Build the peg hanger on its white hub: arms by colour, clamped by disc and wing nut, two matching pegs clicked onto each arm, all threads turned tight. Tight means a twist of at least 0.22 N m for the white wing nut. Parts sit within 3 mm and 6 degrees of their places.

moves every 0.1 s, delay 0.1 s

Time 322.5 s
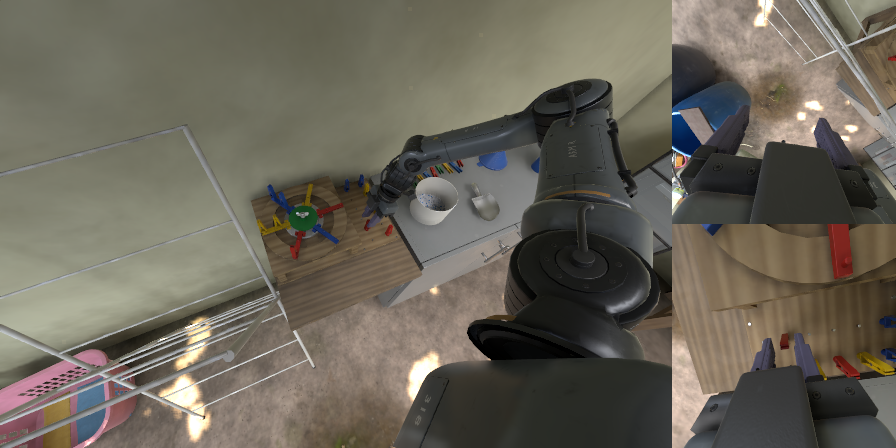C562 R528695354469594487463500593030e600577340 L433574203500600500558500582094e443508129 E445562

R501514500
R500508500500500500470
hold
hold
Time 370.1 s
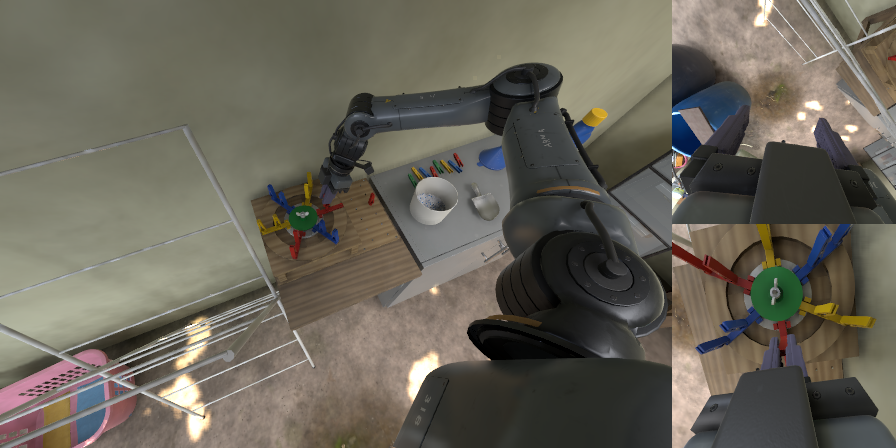C562 R493669358468594487461500592011e580575347 L433574203500600500558500582094e443508129 E445562

R501508499
R500513500
R500515500
R500514500
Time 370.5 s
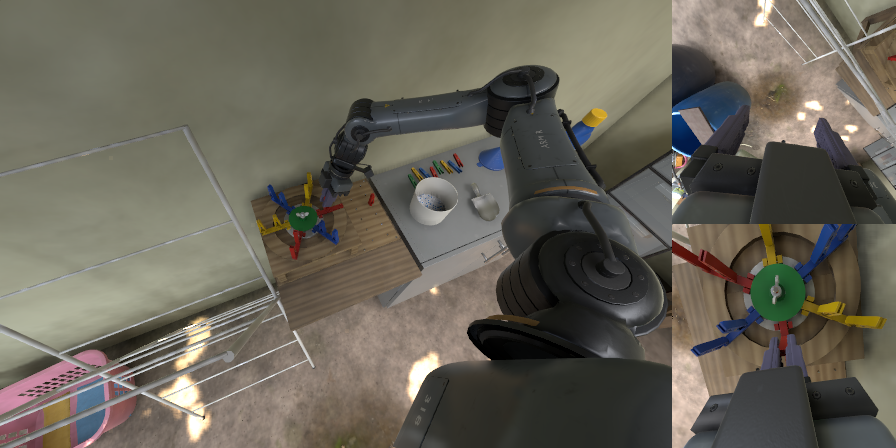C562 R493672358468594486461501592011e580576347 L433574204500600500558500582094e442508128 E445562

hold
hold
R501504499
R501498499
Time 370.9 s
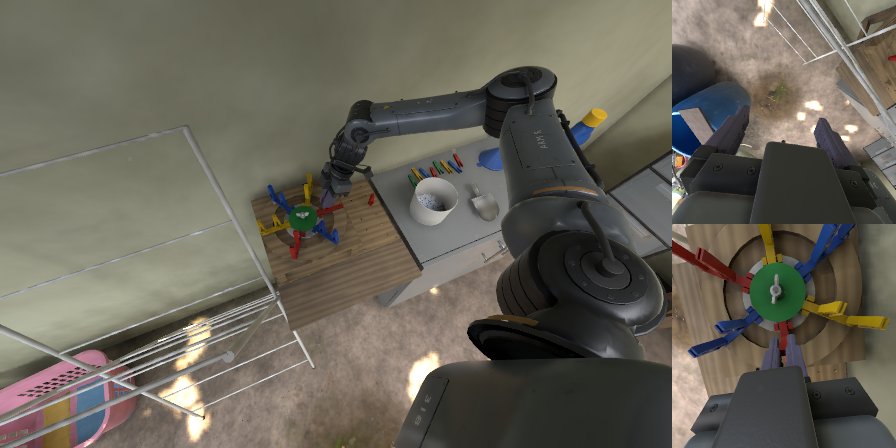C562 R493673358468594486461501592011e579576347 L433575204500600500558500582094e442508129 E445562

R500497500
R500497501
hold
hold
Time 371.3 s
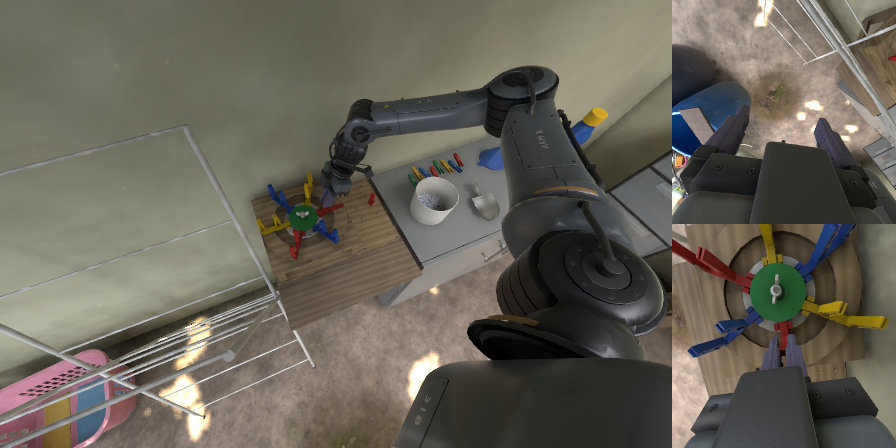C562 R493672358468594486461500592011e580576347 L433574203500600500558500582094e443508129 E445562

R500500500
R500501500500500500519
hold
hold
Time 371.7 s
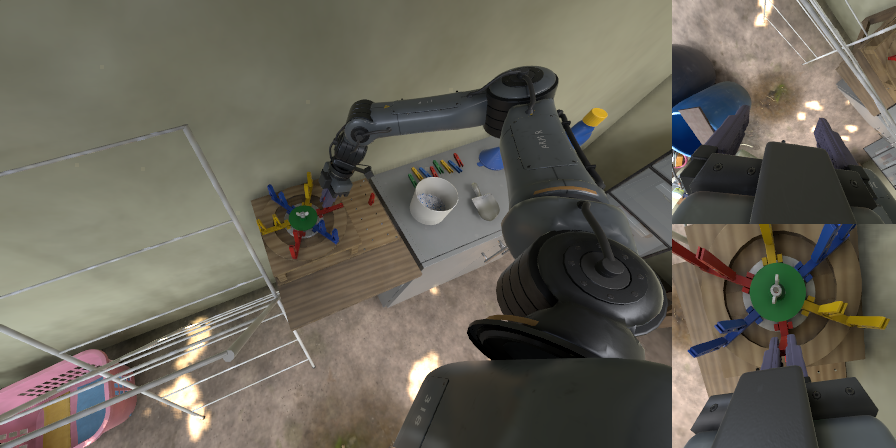C562 R493673358468594486461500592011e580576347 L433574203500600500558500582094e443508129 E445562

R500500500
hold
hold
R500499500
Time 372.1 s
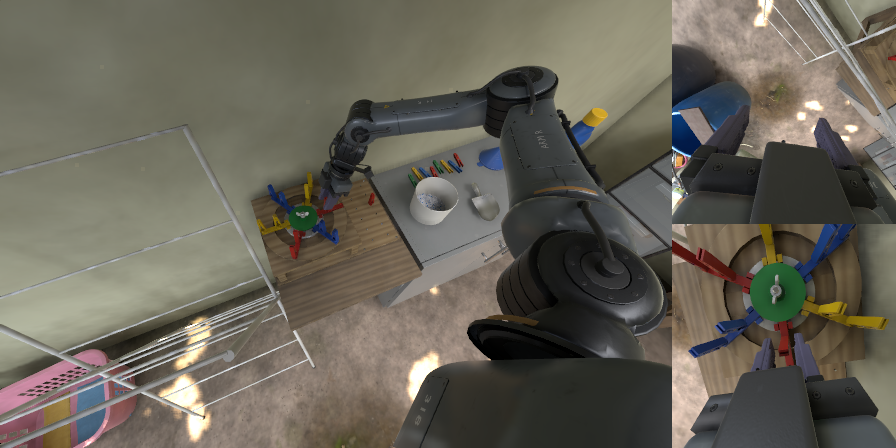C562 R493672358468594487461500592030e580576347 L433574203500600500558500582094e443508129 E445562

R501492500
R501482501
R504471503
R510465506
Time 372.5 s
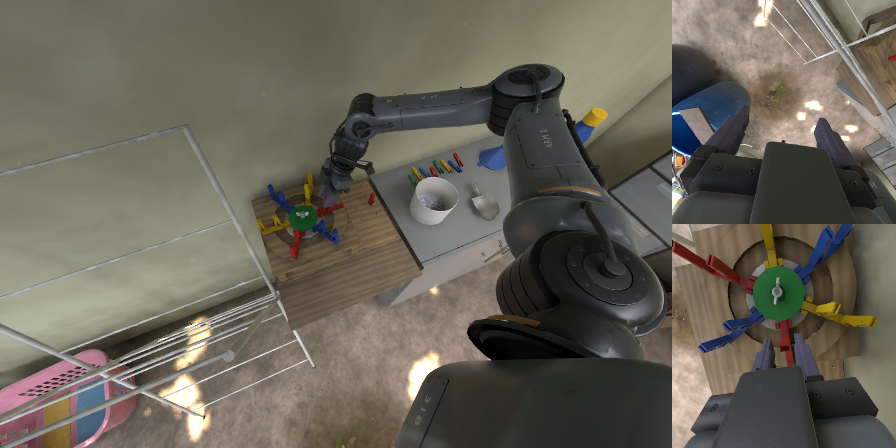C562 R493667358468594487461500592030e581575347 L433574203500600500558500582094e443508129 E445562

R525479514
R539498522
R544516524
R543527523500501500500
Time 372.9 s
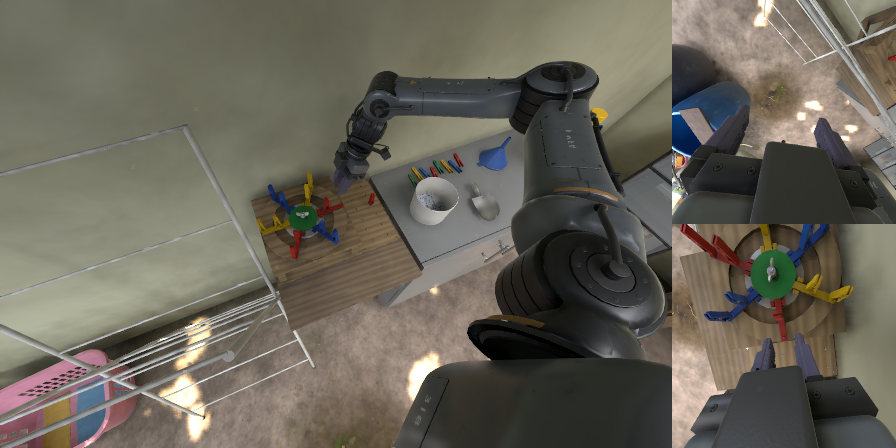C562 R506661365468594487461500592030e590572345 L433574203500600500558500582094e442508129 E445562

R540534522
R538536521
R535536520
R531535518
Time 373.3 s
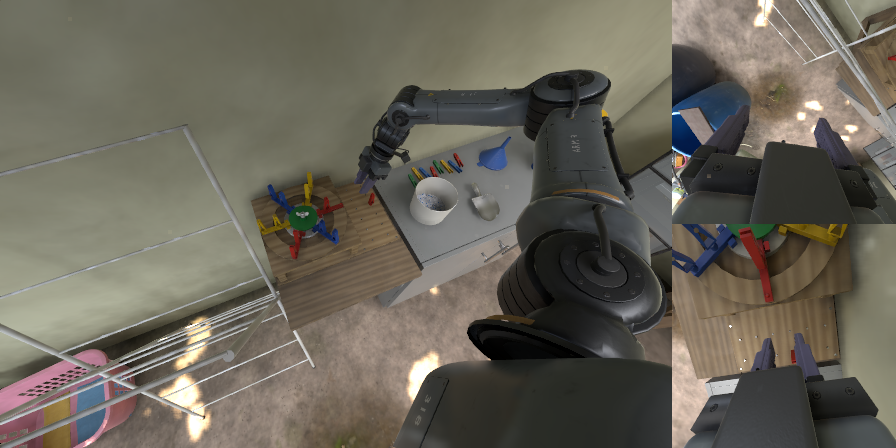C562 R523676375468594486462500592030e596574342 L433574203500600500558500582094e443508129 E445562

R525530514
R517524510
R509517505
R504510502
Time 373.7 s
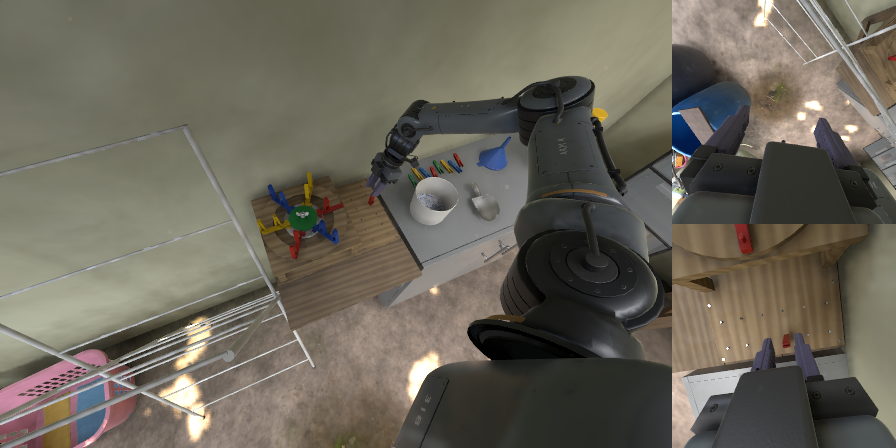C562 R533688380468594486462500592030e594577342 L433574203500600500558500582094e443508129 E445562

hold
hold
R500500500
hold
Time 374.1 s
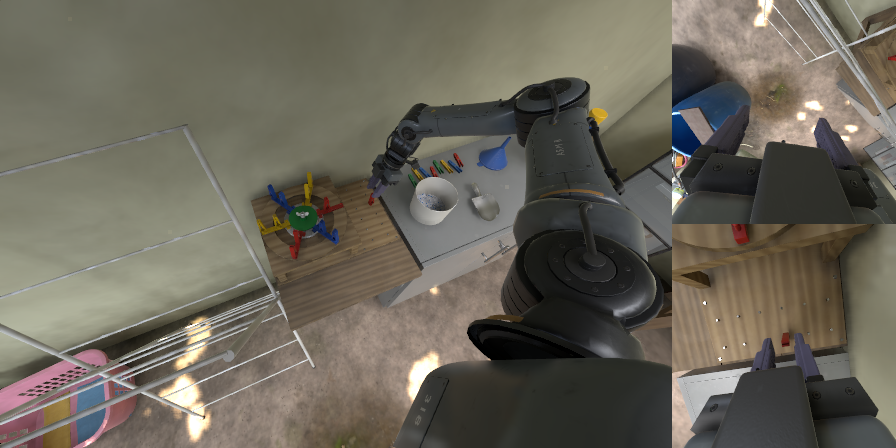C562 R533690381468594487462500592030e594578343 L433574203500600500558500582094e443508129 E445562

R500502500e497496502
R500509500e493500504
R499516500500501500500
R500521499
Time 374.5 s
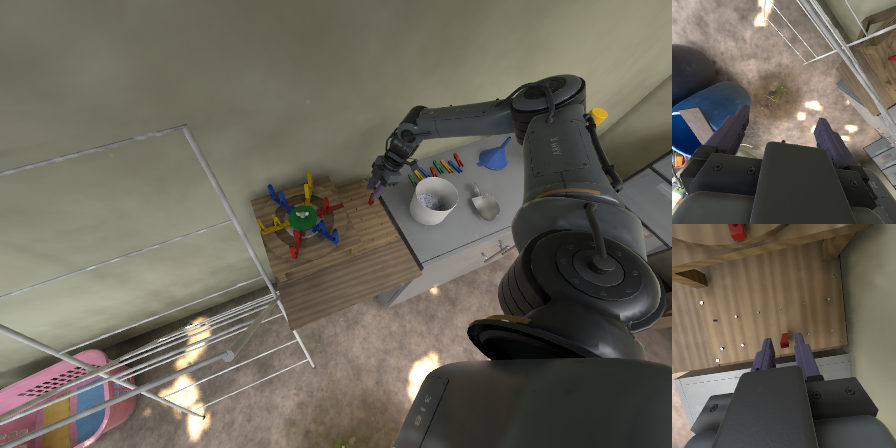C562 R533692381468594487462500593030e592578343 L433574203500600500558500582094e443508129 E445562

R500519500
R500513501
R500508500
hold
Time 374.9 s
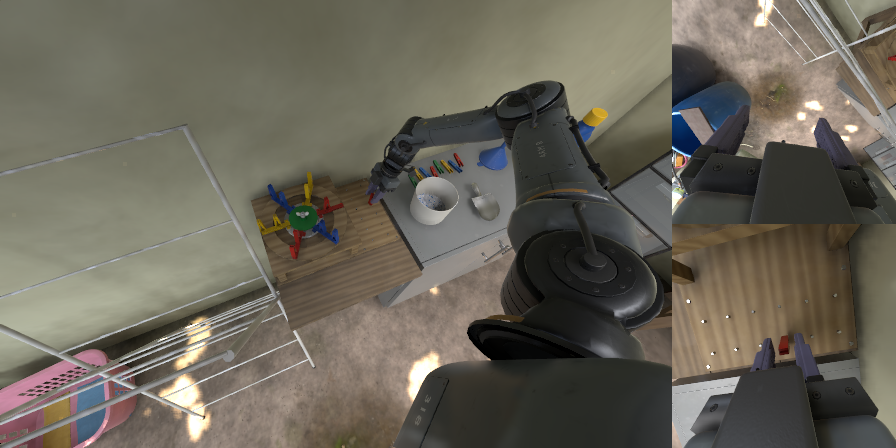C562 R533699381468594487463500593030e588581344 L433574203500600500558500582094e443508129 E445562

hold
R500500500500500500470
hold
R500500500
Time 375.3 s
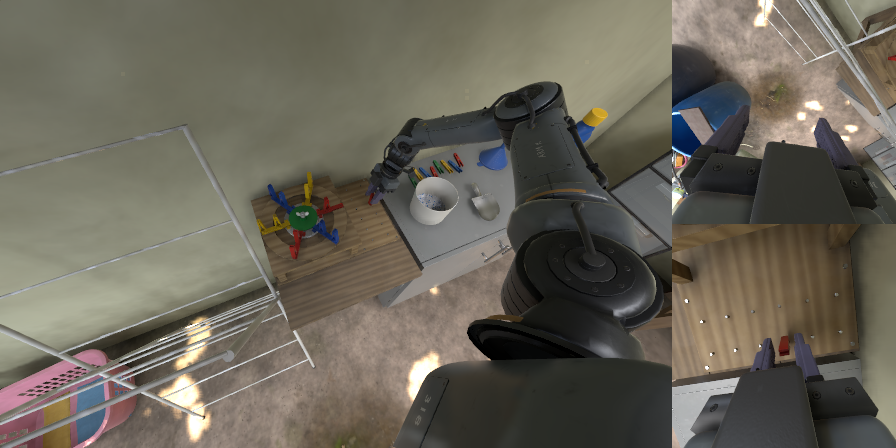C562 R533700381468594487463500593030e588581344 L433574203500600500558500582094e443508129 E445562

hold
hold
hold
hold
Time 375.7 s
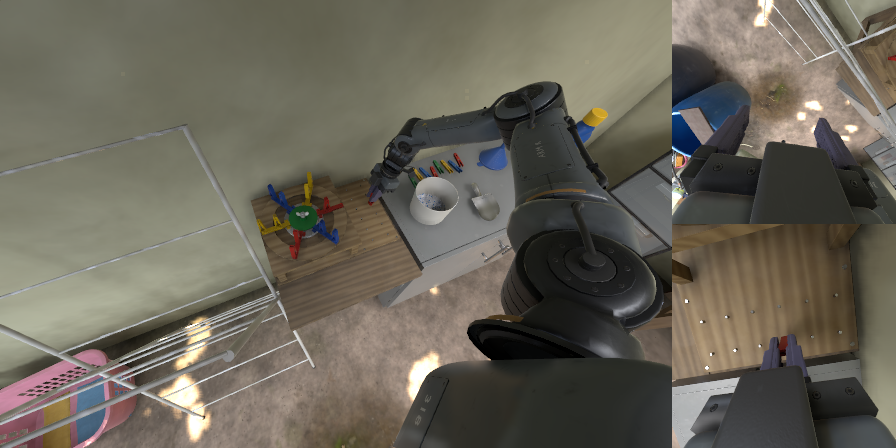C562 R533700381468594487463500593012e588581344 L433574203500600500558500582094e443508129 E445562

hold
R500499500
R500494500
R499487500
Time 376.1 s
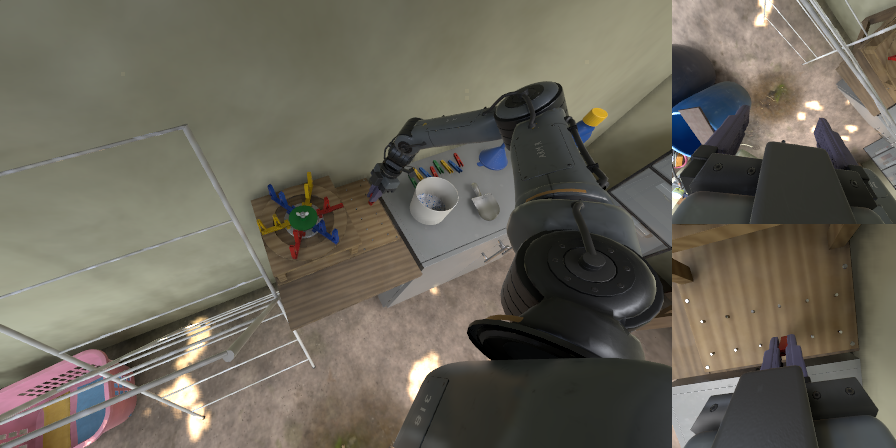C562 R533699381468594487463500593011e588581344 L433574203500600500558500582094e443508129 E445562

R497479499
R492473496
R482468491
R471465487500499500500
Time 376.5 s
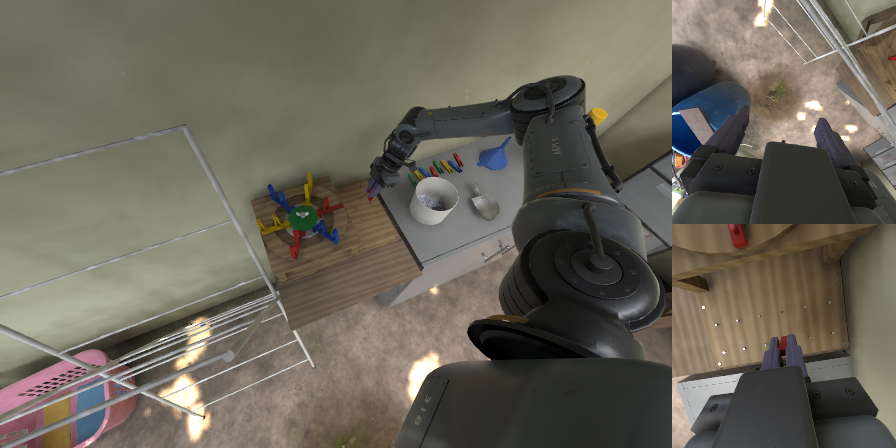C562 R531689379468594487463500593011e592578343 L433574203500600500558500582094e443508129 E445562

R465464484
R463466483
R464471483500499500500
R465475484
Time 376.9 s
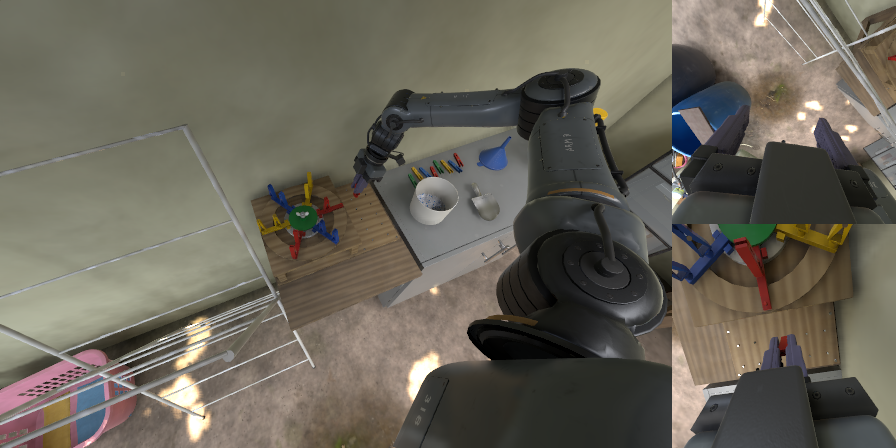C562 R515674372468594487462500593011e593574343 L433574203500600500558500582094e443508129 E445562

R470480486
R476487489
R485496492
R493502496
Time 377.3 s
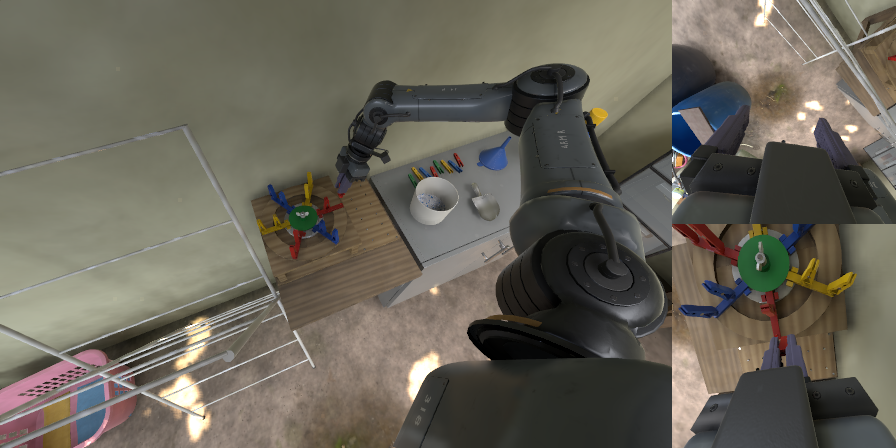C562 R503667367468594487461500592011e588574345 L433574203500600500558500582094e443508129 E445562

R498503499
hold
hold
R502502495
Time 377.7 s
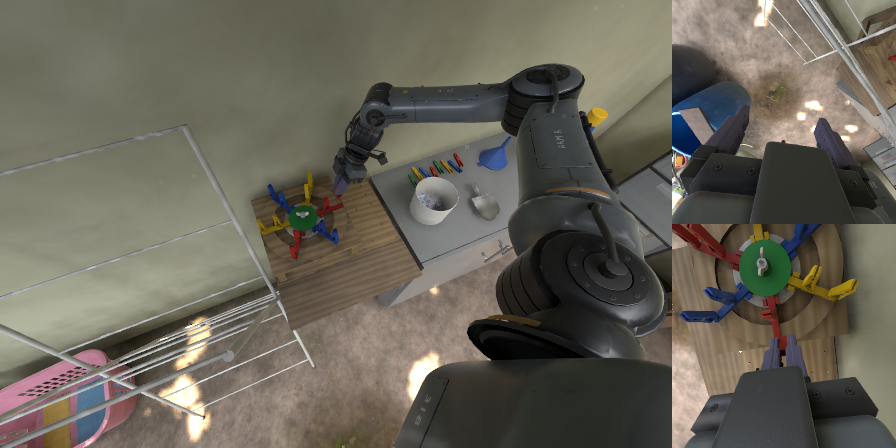C562 R502667366468594487461500592011e587574345 L433574203500600500558500582094e443508129 E445562

R504504491
R504505491
R502506494
R501507497
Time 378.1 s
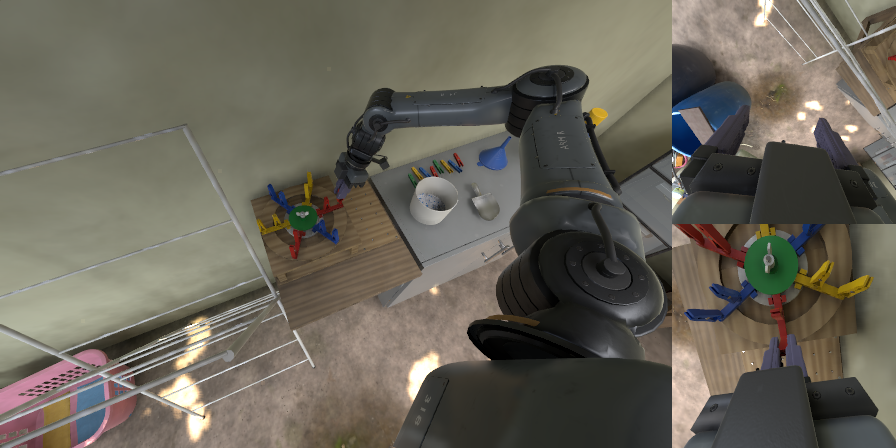C562 R504669363468594487462500592011e589574345 L433574203500600500558500582094e443508129 E445562

R500508499
R500512500
R500515500e493501503
R501513499
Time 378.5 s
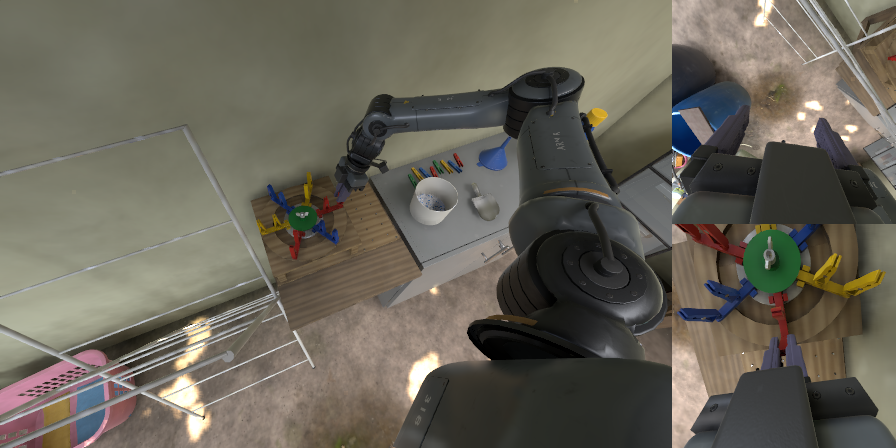C562 R504673363468594487461500592011e588575345 L433574204500600500558500582094e443508129 E445562

hold
hold
hold
R501504499
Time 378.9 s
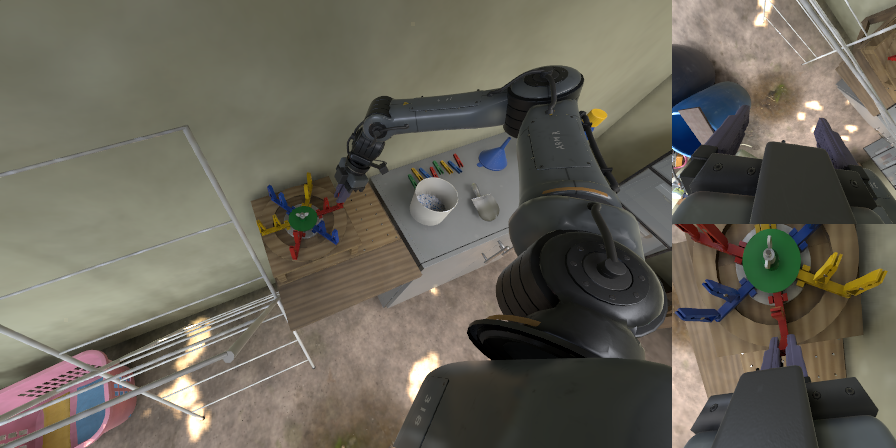C562 R504673363468594486461500592011e588575345 L433575204500600500558500582094e442508128 E445562

R501498499
R501497499
R500497500
hold
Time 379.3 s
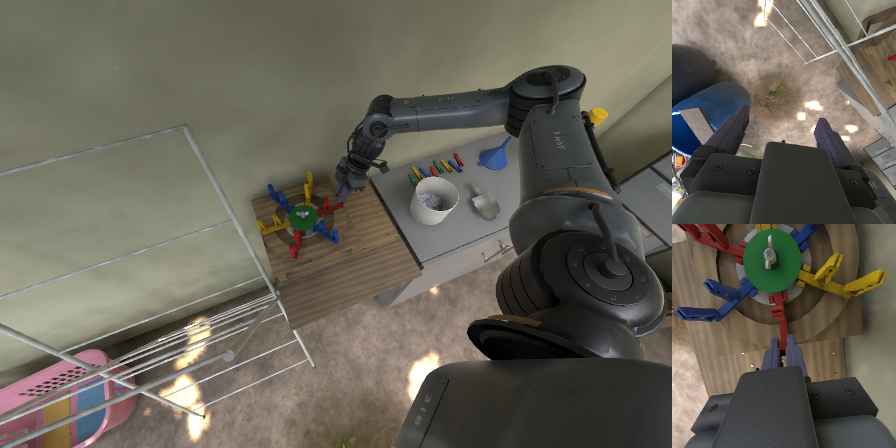C562 R504672362468594487462500592011e588574345 L433574203500600500558500582094e443508129 E445562

hold
R500500501
R500502501500500500519
hold
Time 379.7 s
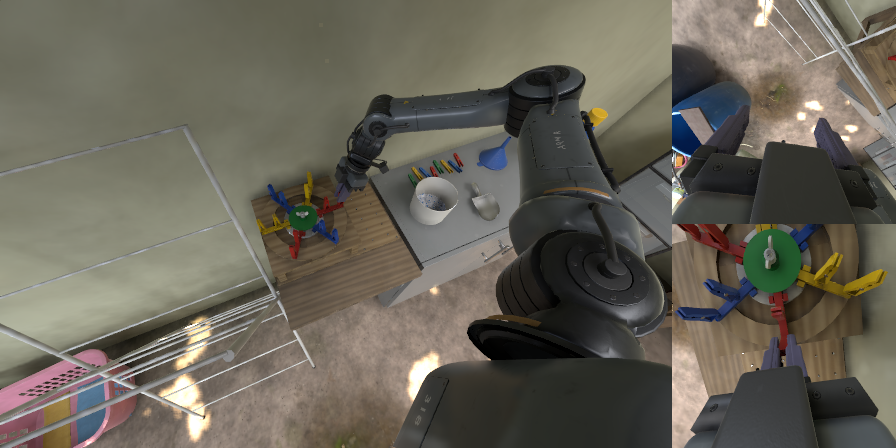C562 R504672363468594487461500592011e588574345 L433574203500600500558500582094e443508129 E445562

hold
hold
hold
hold
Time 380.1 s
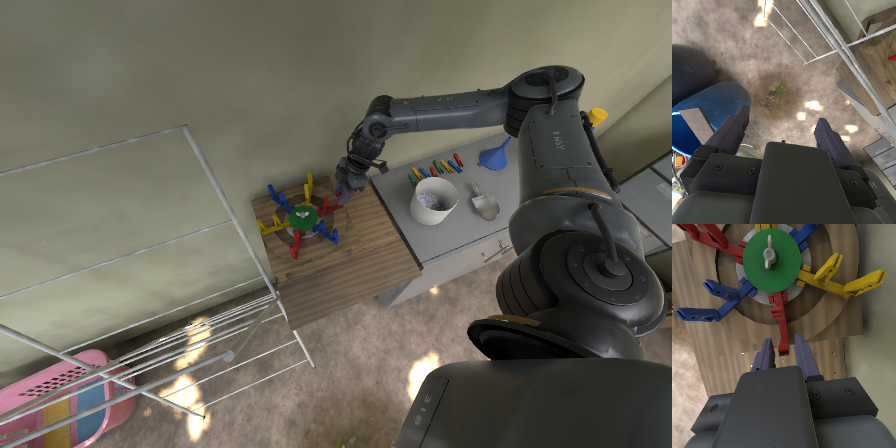C562 R504673363468594487461500592030e588574345 L433574203500600500558500582094e443508129 E445562

R500499500
R500491500500500499500
R501482499500500498540
R503471499501500497540
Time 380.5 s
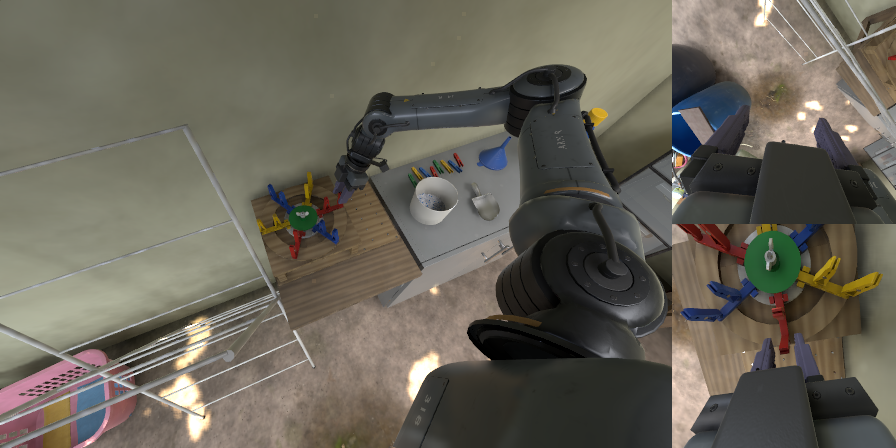C562 R504670363469594487461500592030e588574345 L433574203500600500558500582094e443508129 E445562

R508462497502500495540
R518459490503500493540
R528461484503500492540
R533470481503500493537
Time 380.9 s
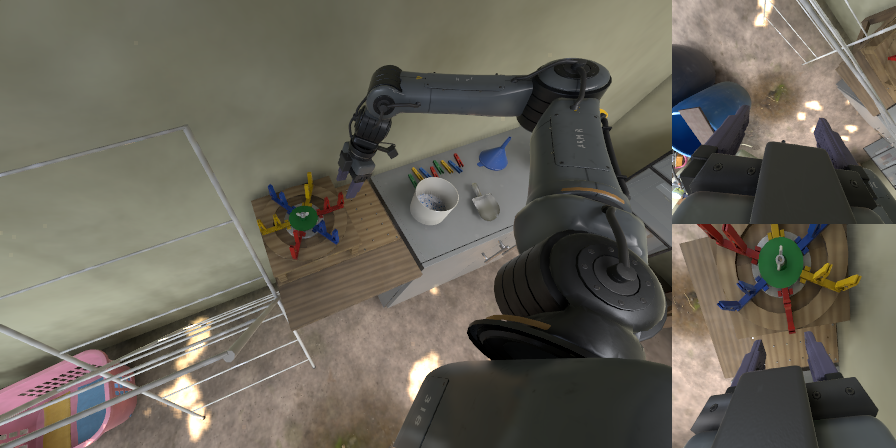C562 R510654359477597491462500592064e592571344 L433574203500600500558500582094e443508129 E445562

R531481482502500494500
R525490485
R518495489500500498500
R510498494
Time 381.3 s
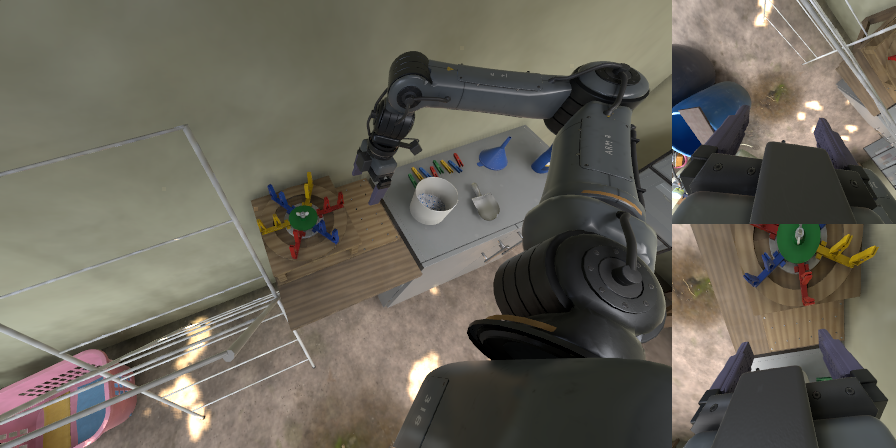C562 R522646353483598494462499592094e602569339 L433574203500600500558500582094e443508129 E445562

hold
hold
hold
hold
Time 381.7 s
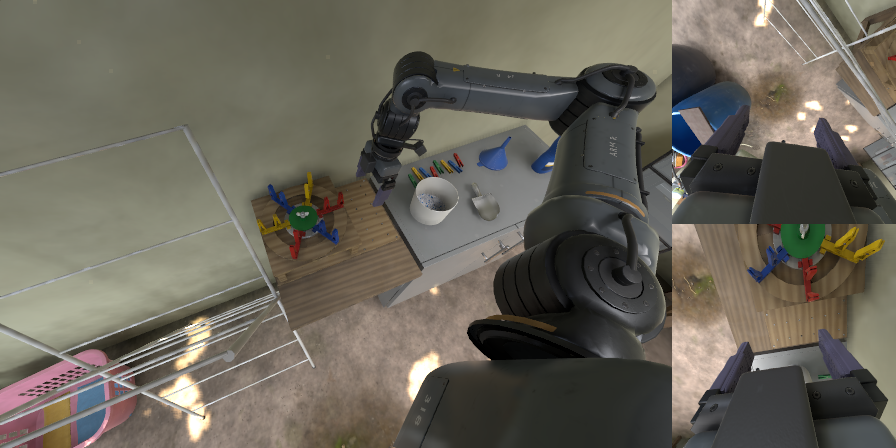C562 R523645352484598494462500592094e604569338 L433574203500600500558500582094e443508129 E445562

hold
hold
hold
hold
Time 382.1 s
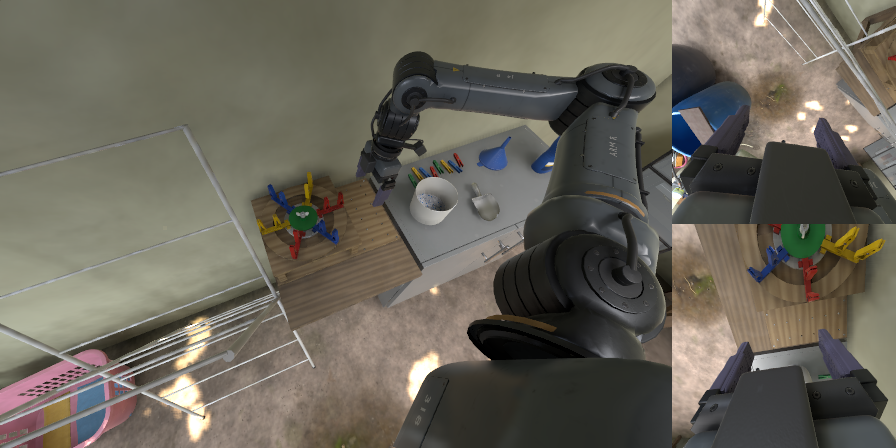C562 R523645352484598493462500592094e604569338 L433574203500600500558500582094e443508129 E445562

hold
hold
hold
hold
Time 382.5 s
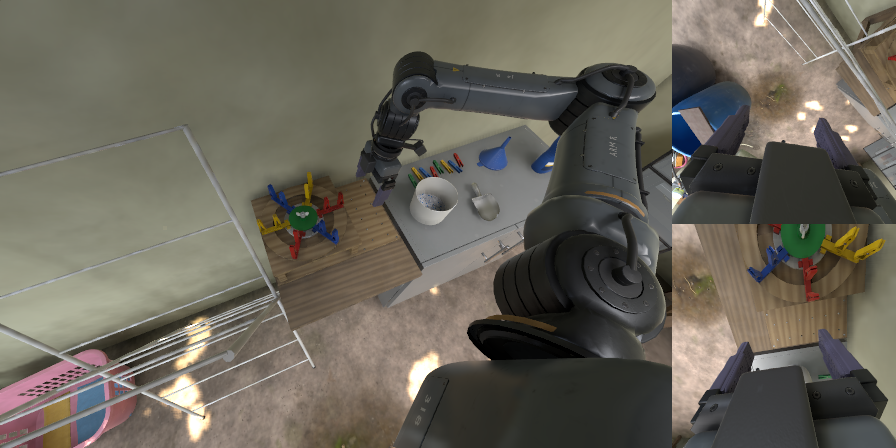C562 R523645352484598493462500592094e604569338 L433574203500600500558500582094e443508129 E445562

hold
hold
hold
hold
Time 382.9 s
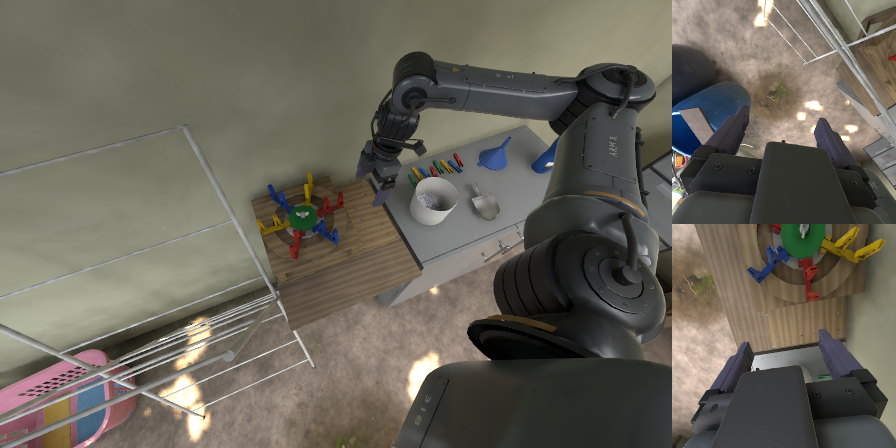C562 R523645352484598493462500592094e604569338 L433574203500600500558500582094e443508129 E445562

done
